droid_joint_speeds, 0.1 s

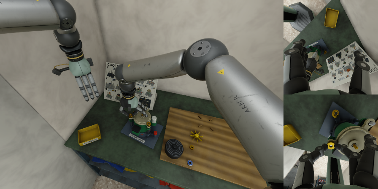R joints 102 -8 -126 70 -57 24 -103, 568 57 1028, 0 1 -100, 8 -100 -1, 16, tips 0 -16 144, 23 90 139, 0 17 146, -23 90 138. L joints 126 31 -126 88 -76 30 -9, 587 247 1225, -1 0 -100, 87 49 -1, 126, tips 0 76 145, 23 -74 147, 0 -74 147, -23 -74 147. Torso joints 891. Base. Head -1 45. Camera 138 0 1620, 70 -1 -71, -2 -100 0

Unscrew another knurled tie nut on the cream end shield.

[0.05, -0.04, -0.09, 0.00, 0.09, 0.09, -2.02, 1.00, 0.000, 0.000, 0.000, 0.000, 0.000, 0.000, 0.000, 0.000, 0.000, 0.000, 0.000, 0.000, 0.00, 0.00, 0.00, -0.01, 0.00, 0.00, 0.00, 0.00, 0.000, 0.000, 0.000, 0.000, 0.000, 0.000, 0.000, 0.000, 0.000, 0.000, 0.000, 0.000, -0.002, 0.000, 0.000, 0.00, 0.00, 0.00]
